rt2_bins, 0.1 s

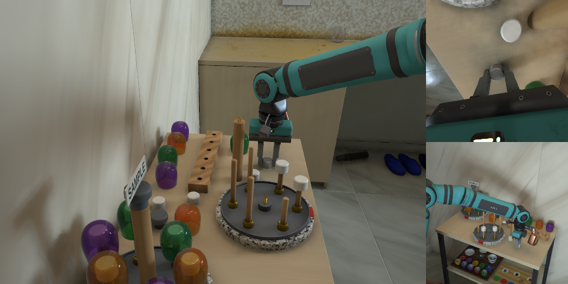R 505 -486 796, 0 0 -100, 100 -6 0, 29. Camera 620 371 1316, 4 -88 -47, -100 -4 0

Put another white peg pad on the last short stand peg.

0 128 129 134 128 128 128 202
